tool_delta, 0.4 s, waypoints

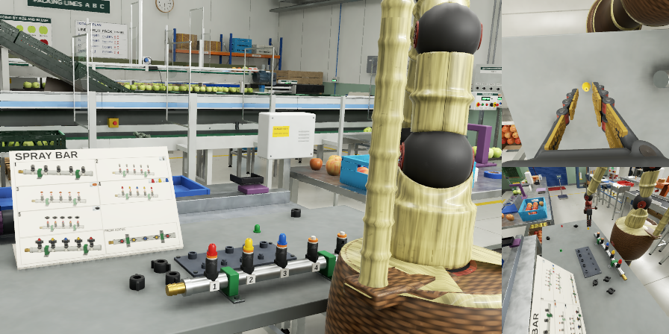R 438 422 1363, 0 100 0, -87 0 -49, 30. Base. Camera 1337, 1 18 98, 100 -4 0

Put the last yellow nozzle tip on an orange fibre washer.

R498503524 B500500500
